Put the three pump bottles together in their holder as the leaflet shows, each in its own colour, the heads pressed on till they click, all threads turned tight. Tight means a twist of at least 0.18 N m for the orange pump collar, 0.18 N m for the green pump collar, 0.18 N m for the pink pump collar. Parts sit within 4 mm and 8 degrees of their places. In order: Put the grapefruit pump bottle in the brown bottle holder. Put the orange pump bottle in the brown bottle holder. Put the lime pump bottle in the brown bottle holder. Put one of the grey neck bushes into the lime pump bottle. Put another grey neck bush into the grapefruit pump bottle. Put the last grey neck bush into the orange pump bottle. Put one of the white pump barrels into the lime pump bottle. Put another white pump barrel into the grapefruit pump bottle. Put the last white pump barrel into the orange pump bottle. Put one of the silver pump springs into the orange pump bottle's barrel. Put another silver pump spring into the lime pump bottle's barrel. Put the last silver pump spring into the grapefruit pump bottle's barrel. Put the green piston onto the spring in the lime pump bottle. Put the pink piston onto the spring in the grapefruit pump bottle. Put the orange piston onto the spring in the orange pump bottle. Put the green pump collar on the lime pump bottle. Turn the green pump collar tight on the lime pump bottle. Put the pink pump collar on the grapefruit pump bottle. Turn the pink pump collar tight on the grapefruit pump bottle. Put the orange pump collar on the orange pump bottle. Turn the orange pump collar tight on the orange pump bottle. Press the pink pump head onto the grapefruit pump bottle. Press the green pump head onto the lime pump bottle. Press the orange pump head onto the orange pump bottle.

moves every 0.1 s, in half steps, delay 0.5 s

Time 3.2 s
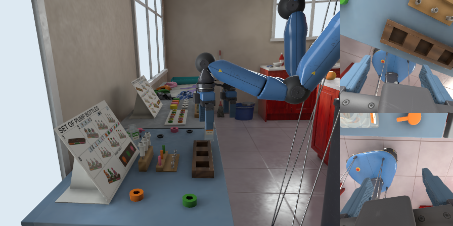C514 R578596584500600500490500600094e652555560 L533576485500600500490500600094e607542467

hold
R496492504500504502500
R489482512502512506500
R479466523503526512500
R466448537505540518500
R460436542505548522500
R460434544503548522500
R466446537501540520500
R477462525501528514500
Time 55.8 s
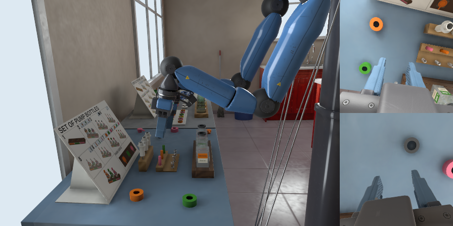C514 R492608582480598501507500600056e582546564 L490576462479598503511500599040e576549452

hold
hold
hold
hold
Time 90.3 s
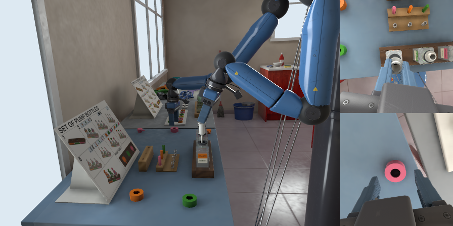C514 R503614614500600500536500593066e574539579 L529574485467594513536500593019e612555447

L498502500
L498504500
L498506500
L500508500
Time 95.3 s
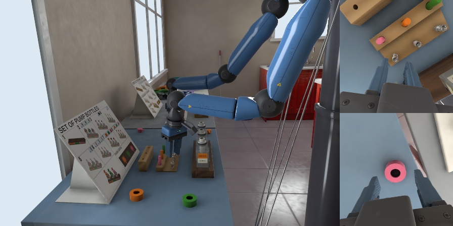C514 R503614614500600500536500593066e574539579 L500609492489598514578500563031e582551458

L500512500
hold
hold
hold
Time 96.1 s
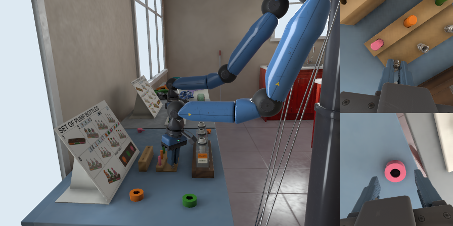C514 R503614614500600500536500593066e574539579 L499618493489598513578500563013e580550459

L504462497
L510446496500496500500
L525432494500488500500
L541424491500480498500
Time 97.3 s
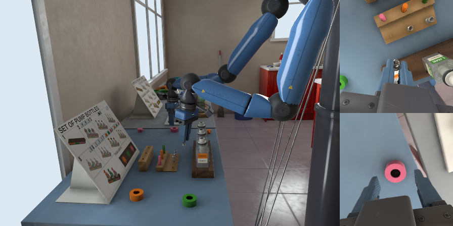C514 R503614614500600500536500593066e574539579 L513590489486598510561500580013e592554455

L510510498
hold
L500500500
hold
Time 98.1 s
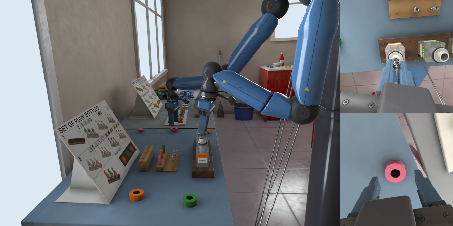C514 R503614614500600500536500593066e574539579 L529583485484598506537500593013e606555450

L502508500
L500508500
L500508500
L500508500
L502508500
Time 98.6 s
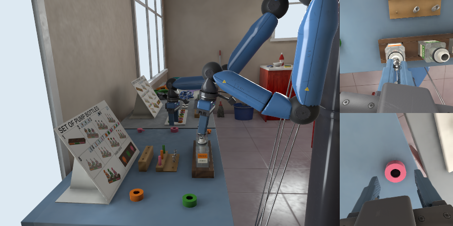C514 R503614614500600500536500593066e574539579 L529584485484598506537500593013e606555450

L502508500
L500508500
L500508500
L500508500500500500510
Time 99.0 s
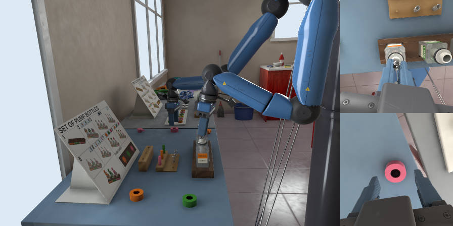C514 R503614614500600500536500593066e574539579 L529586485484598506537500593013e607555450

L500506500
hold
hold
hold
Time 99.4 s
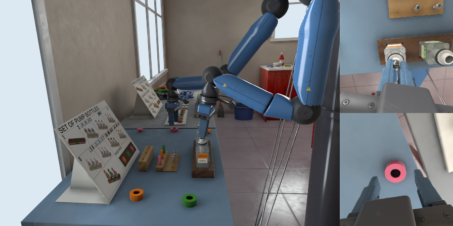C514 R503614614500600500536500593066e574539579 L529588485484598506537500593013e607555449

hold
hold
hold
hold
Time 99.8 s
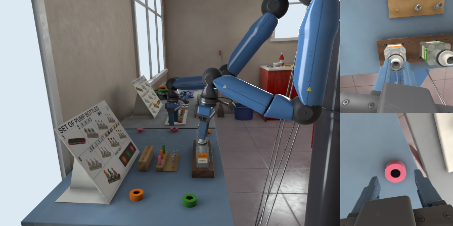C514 R503614614500600500536500593066e574539579 L529589485484598506537500593023e607555449

L493490505500506500500
L482484513500514498509
L462494529500530498500
L442514544500544498500
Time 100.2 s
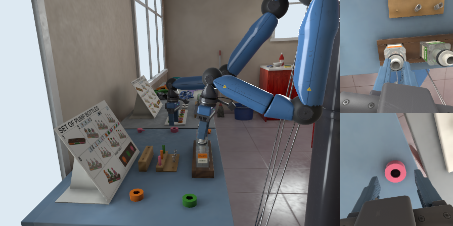C514 R503614614500600500536500593066e574539579 L529589485484598506537500593023e607555449

L430544554500554498500
L427568559500560500500
L428576557502558502500
L434572552502554502500
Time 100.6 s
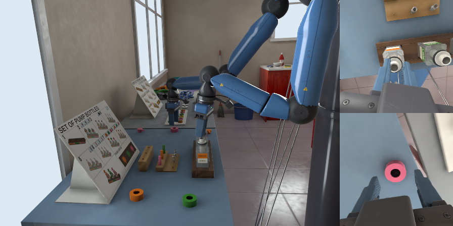C514 R503614614500600500536500593066e574539579 L525587489485599508548500588023e602555452

L450554539502542502500
L470532525502526502500
L486516512500512502500
hold
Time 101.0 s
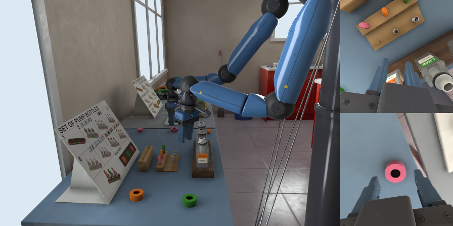C514 R503614614500600500536500593066e574539579 L511598500490599512577500564032e590553458

L502500500500500502500
hold
hold
L500508500
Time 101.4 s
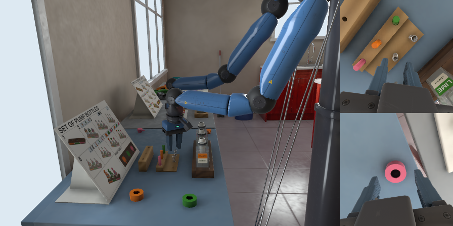C514 R503614614500600500536500593066e574539579 L501609507494599515592499540032e577548464

L500518500
L500532500
L500540500500500500468
L500534500
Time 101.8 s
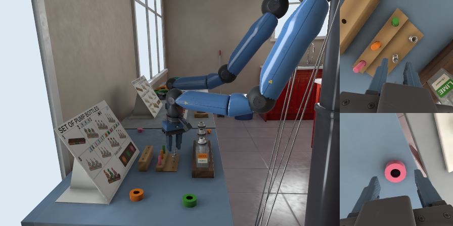C514 R503614614500600500536500593066e574539579 L501609507493599516592500540032e577548464

L500522500
L500512498
hold
hold
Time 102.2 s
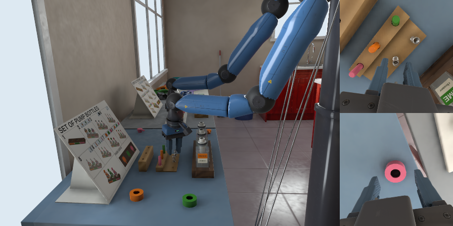C514 R503614614500600500536500593066e574539579 L501616507494599515592500540032e576548464

hold
hold
hold
L500492500
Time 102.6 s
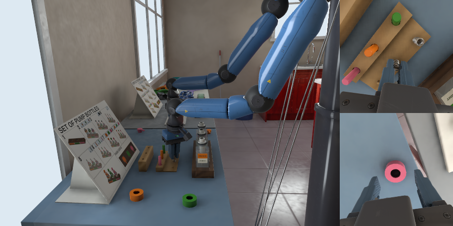C514 R503614614500600500536500593066e574539579 L501619507493599516592500540012e576548464

L502482500
L506464501500496500500
L517446503500492500500
L533432505500486500500
L548422506500478500500
L560418508500472498500
L567416511500470498500
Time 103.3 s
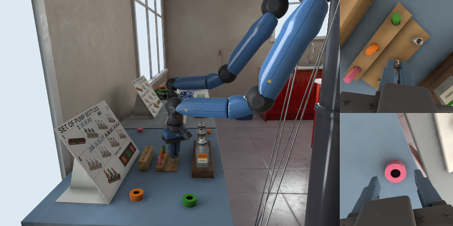C514 R503614614500600500536500593066e574539579 L501616507493599516591500541012e577549464

L569418511500468498500
L568426509500466498500
L564452510500468500500
L558480509500472500500
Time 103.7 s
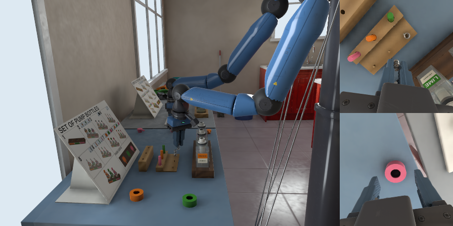C514 R503614614500600500536500593066e574539579 L509600509490598515585500553012e586552462

L541500505502480498500
L523510502502488498500
L510510500
hold
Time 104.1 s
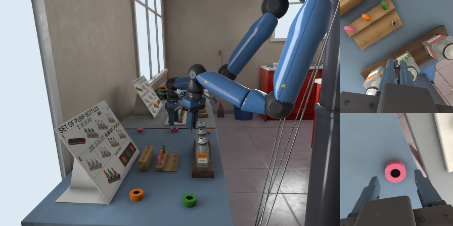C514 R503614614500600500536500593066e574539579 L524583511487598512569500572012e594553460

hold
hold
hold
L500500500
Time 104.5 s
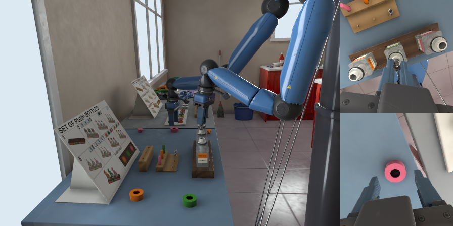C514 R503614614500600500536500593066e574539579 L532583512486599510559500581012e597554458

L500502500
L500506500
L500508500
L500508500
L500508500
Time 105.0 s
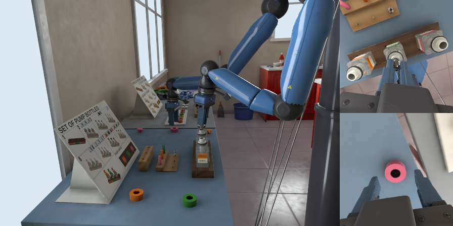C514 R503614614500600500536500593066e574539579 L532584512486599511559500581012e597554458

L500508500
L500508500
L500508500
L502508500
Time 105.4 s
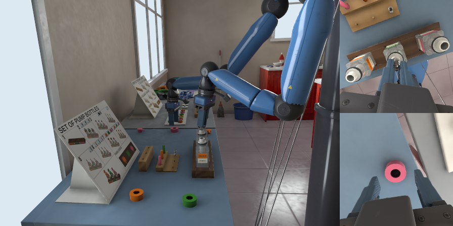C514 R503614614500600500536500593066e574539579 L532585512487599511559499581012e598554458

L502508500
L500508500500500502511
hold
hold
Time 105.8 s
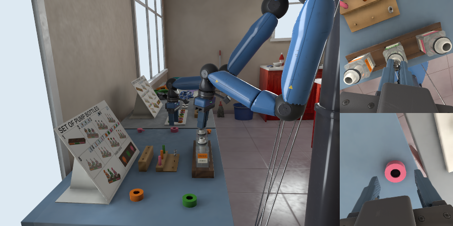C514 R503614614500600500536500593066e574539579 L532587512486599511559500581012e598554457

hold
hold
hold
hold
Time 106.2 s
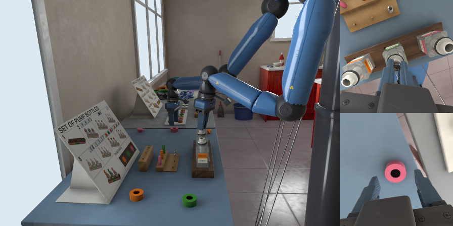C514 R503614614500600500536500593066e574539579 L532589512486598511559500581012e599554457

hold
hold
L490492504500506500500
L477484508500512498509
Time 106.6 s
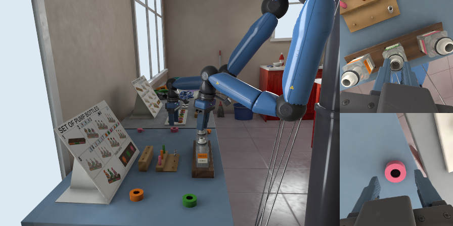C514 R503614614500600500536500593066e574539579 L532589512486598511559500581023e599554457

L456492515498522498500
L437510523498532500500
L425540527500538500500
L423568527500538500500
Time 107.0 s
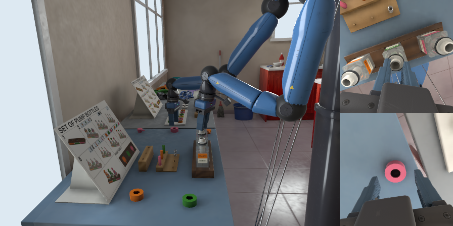C514 R503614614500600500536500593066e574539579 L531588512486598511561500579023e598554457

L429578526502536500500
L437574523502534502500
L452556516500526502500
L469534511500516502500
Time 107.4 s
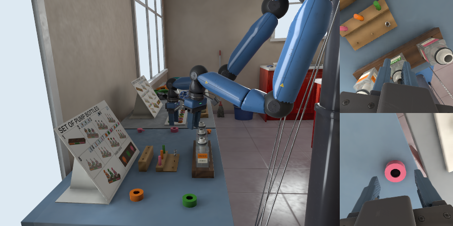C514 R503614614500600500536500593066e574539579 L520589516489599512574500567028e591553462

L487516506
hold
hold
hold
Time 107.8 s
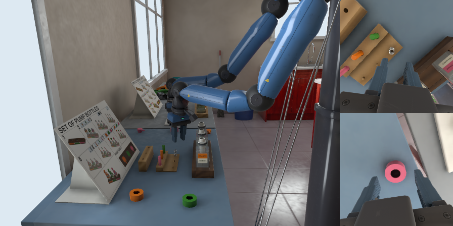C514 R503614614500600500536500593066e574539579 L505606521493599515589499545032e578548469

hold
L500508500
L500520500
L500532500
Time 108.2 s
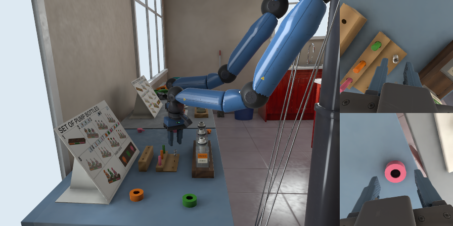C514 R503614614500600500536500593066e574539579 L503609522493599516591500540032e574546471

L500540500500502500468
L500534500
L500522500
L502510498
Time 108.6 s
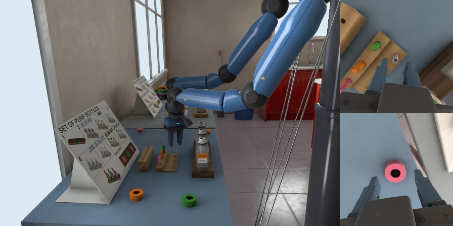C514 R503614614500600500536500593066e574539579 L503611522493599516591500541032e574546471

hold
L500500500
hold
hold
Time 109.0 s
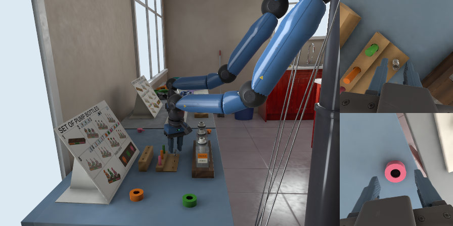C514 R503614614500600500536500593066e574539579 L502618523494599516592500540029e573545471

hold
L500492500
L502480500
L511460504500496502500
L524442510500494500500
L542430519500492500500
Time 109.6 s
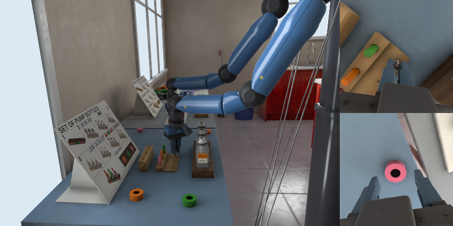C514 R503614614500600500536500593066e574539579 L502619522493599516592500540012e573545471

L555422525500488500500
L564418530500484498500
L570416533500484498500
L573420535500484498500
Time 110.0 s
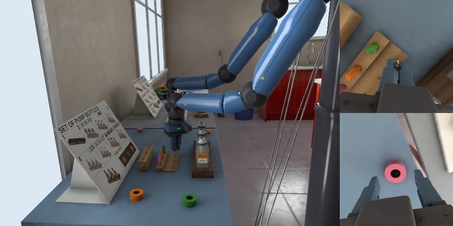C514 R503614614500600500536500593066e574539579 L504613523492598516591500542012e576547470

L571430535500484498500
L566456532500486498500
L555480525500488500500
L535500516500492500500
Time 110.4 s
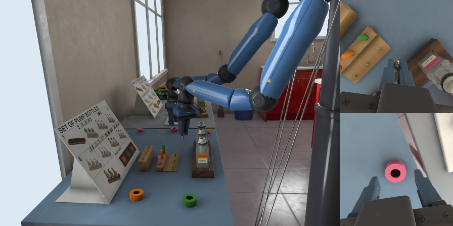C514 R503614614500600500536500593066e574539579 L516595529491598515586500550012e584549470

L518512509500496498500
L507510503
hold
hold
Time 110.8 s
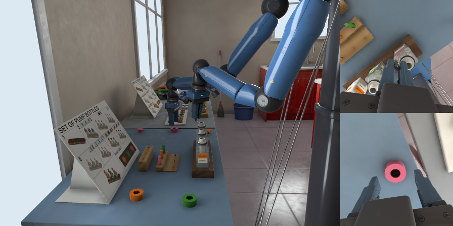C514 R503614614500600500536500593066e574539579 L530583535490598514581500559012e588550471

hold
hold
L502500500
L500504500
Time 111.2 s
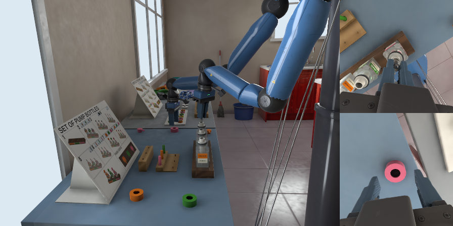C514 R503614614500600500536500593066e574539579 L535584538489599513578500562012e590551471

L500506500
L500508500
L500508500
L500508500500498502500
L500508498
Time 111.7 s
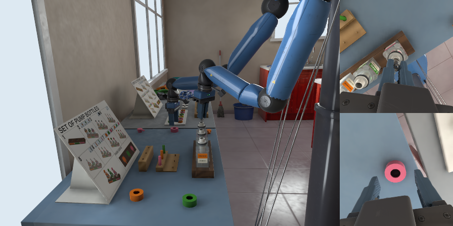C514 R503614614500600500536500593066e574539579 L535584538489599513578500562012e590551471

L502508500
L500508500
L500508500
L500508500
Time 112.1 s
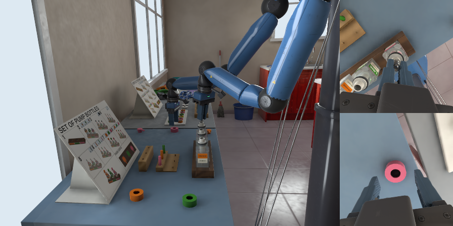C514 R503614614500600500536500593066e574539579 L535586538489598513578500563012e590551471

L500508500500500500511
hold
hold
hold
